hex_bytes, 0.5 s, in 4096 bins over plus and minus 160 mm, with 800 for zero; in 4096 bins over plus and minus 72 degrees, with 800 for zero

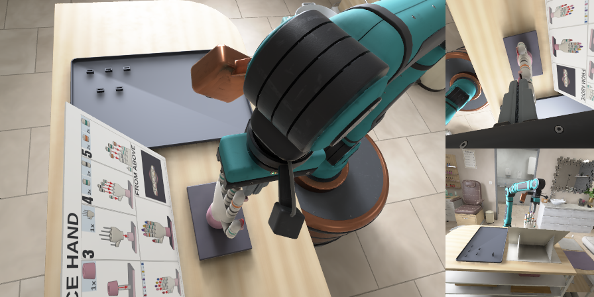R 91 394 152, 0 100 0, -97 0 -23, 1. Camera 692, 11 88 47, 99 -12 0

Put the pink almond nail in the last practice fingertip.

800809897800800800FF7
